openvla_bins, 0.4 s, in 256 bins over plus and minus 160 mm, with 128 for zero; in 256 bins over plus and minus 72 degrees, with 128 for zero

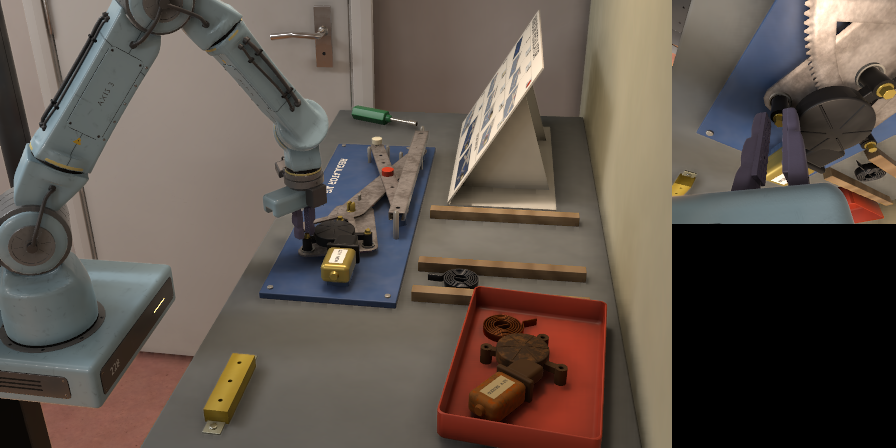R -51 8 1469, 4 89 46, 76 -32 56, 13. Base. Camera 727, -4 -89 -46

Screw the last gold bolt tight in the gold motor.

126 128 128 126 88 107 69 128 128 128
